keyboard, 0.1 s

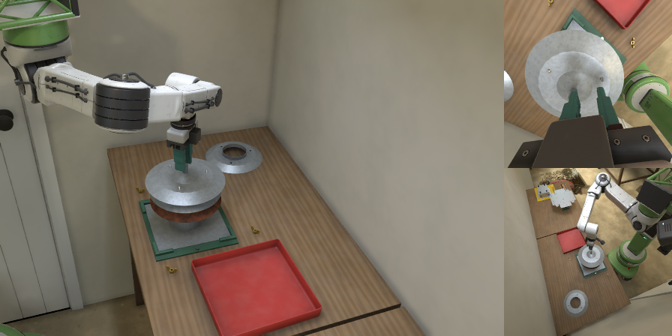R -140 798 1127, 0 100 0, -33 0 -94, 30. Base. Camera 1044, 4 58 81, 100 -6 0

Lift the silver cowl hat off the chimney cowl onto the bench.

> d1 f3 w8
